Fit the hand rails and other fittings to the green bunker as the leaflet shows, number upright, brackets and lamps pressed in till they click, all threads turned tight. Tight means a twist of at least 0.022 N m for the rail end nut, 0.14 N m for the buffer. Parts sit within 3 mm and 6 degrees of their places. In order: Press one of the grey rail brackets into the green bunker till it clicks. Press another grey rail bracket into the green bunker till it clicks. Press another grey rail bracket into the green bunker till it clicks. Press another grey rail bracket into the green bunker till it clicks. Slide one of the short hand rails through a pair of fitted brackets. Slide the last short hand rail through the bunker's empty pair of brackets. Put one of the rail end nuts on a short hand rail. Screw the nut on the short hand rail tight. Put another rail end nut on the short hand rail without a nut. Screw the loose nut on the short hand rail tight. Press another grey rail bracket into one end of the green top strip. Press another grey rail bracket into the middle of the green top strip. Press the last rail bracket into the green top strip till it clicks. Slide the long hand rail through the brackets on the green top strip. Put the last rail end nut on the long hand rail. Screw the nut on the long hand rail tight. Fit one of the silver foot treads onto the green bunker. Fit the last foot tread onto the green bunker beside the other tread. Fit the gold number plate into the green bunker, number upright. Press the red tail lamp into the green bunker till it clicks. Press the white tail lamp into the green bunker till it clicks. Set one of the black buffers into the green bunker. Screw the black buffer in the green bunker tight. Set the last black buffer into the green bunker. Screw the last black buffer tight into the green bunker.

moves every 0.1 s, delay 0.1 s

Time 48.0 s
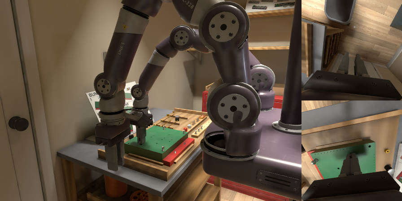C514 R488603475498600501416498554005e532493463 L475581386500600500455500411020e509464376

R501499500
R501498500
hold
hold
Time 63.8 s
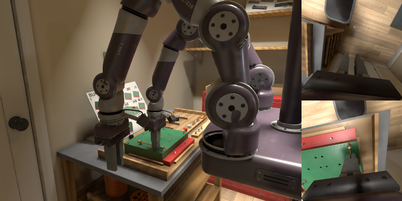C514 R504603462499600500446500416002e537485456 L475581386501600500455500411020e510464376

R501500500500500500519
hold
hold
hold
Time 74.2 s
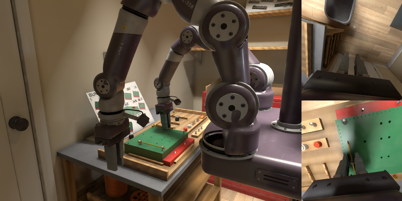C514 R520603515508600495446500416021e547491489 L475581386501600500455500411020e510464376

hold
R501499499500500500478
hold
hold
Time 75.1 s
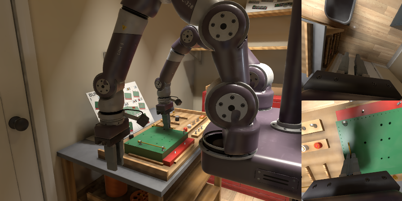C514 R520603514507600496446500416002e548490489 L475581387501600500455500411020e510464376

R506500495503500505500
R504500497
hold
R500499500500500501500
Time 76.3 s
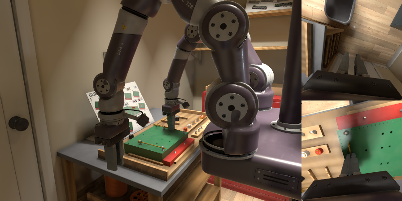C514 R525603511499600500446500416002e552486486 L475581387501600500455500411020e510464376

R507499495
R504499497
R503499497
R503499498
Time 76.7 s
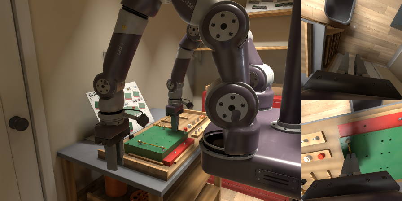C514 R529603508499600500446500416002e554484486 L475581386501600500455500411020e510464376

R502499498
hold
hold
R503499497
R504499496
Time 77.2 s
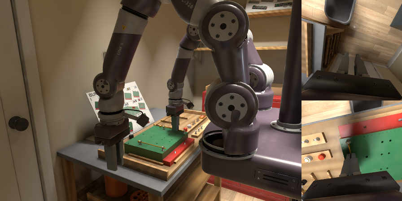C514 R530603508499600500446500416002e554484486 L475581387501600500455500411020e510464376

R505499496
R506499496
R505499496
R504499497
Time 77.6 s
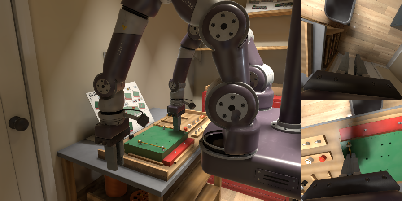C514 R532603507499600500446500416002e555483485 L475581386501600500455500411020e510464376

hold
hold
hold
R501499499500500500519
hold
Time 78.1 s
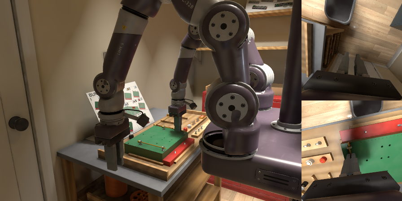C514 R533603506499600500446500416002e555483485 L475581386501600500455500411020e510464376

hold
hold
R500497500
R500491500
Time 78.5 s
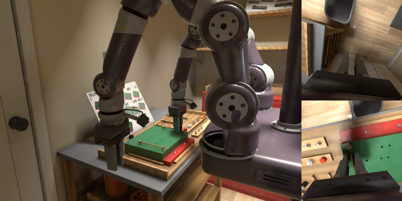C514 R533603506499600500446500416021e555483485 L475581386501600500455500411020e510464376

R494486501500501500500
R482484503500503500500
R469486507500504500506
R458491510500505500500
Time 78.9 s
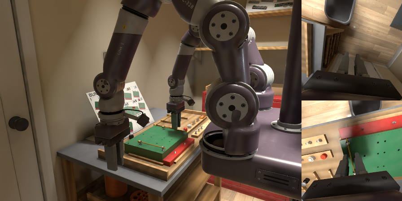C514 R529598507499600500444500417021e555480483 L475581386501600500455500411020e510464376

R452493511500506500500
R451494510500506500500
R455494509501506501500
R462495508501505501500
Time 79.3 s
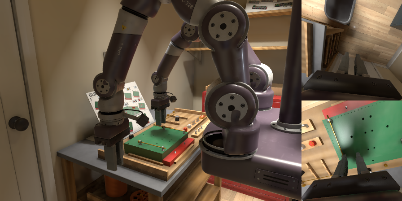C514 R509595511500600500437500422027e546486483 L475581387501600500455500411020e510464376

R472496506500503501500
R482498504500502501500
R491499502
R497499501
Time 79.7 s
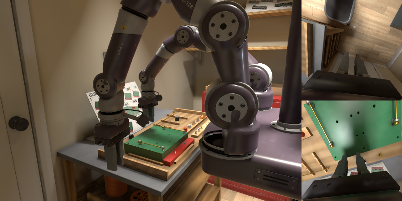C514 R496593513500600501433500426027e540492483 L475581386501600500455500411020e510464376

hold
hold
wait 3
R502500500
hold
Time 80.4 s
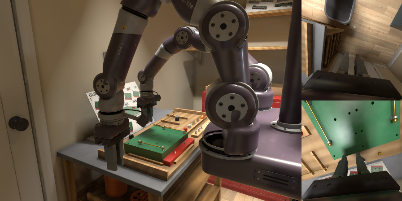C514 R495593513500600501433500426027e540492483 L475581386501600500455500411020e510464376

R501499500
hold
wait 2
B501495500
B502486500
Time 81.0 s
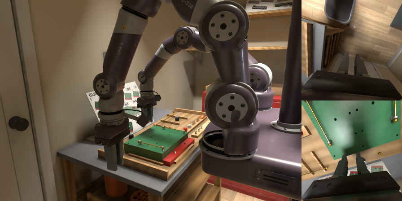C514 R495593513500600501433500426027e540492483 L475581386501600500455500411020e510464376

B503475500
B504465499
B505456499
B506449499
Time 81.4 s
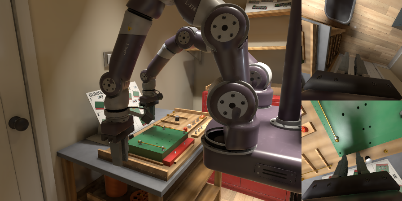C514 R499593522500600501433501426027e544492492 L479581395501600500455500411020e514464385

B507443499
B507438499
B507435499
B508433499
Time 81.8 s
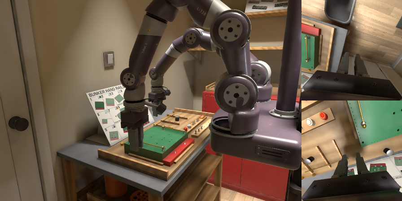C514 R510593544500600501432500426027e555492514 L490581417501600500455500411020e525464407

B508432499
B508434499
B507437499
B507442499
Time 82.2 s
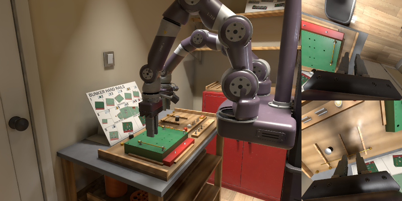C514 R524593571500600501432500426027e568492541 L503581445501600500454500411020e538464434

B506448499
B505456499
B504464499
B503473499
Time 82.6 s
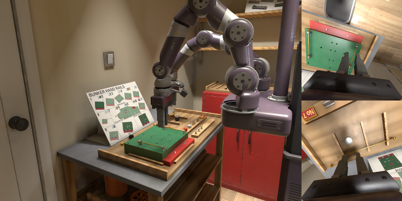C514 R535594593499600500432500427027e579492561 L513581466500600499454500411020e548464454

B502483500
hold
hold
hold
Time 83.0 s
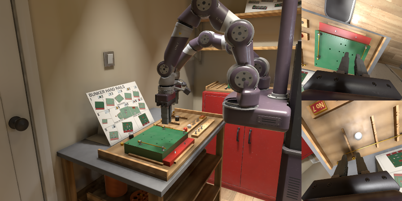C514 R539593600499600500432500427027e583492569 L517581473500600499454500411020e552464462

hold
hold
hold
R499503503
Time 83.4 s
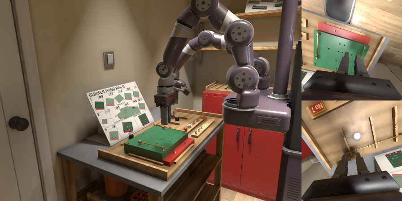C514 R538593599500600501432500427027e583492568 L517581472501600500454500411020e552464462

R496508507501500501500
R492517513502500502500
R487524519503500503500
R486528522503500503500
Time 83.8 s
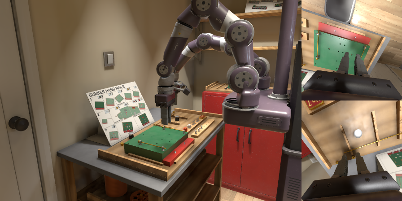C514 R537596602499600501432500427027e581497571 L517581472501600500454500411020e552464462

R488527521502500503500
R492520514502500502500
R496512507
R499506502501500501500
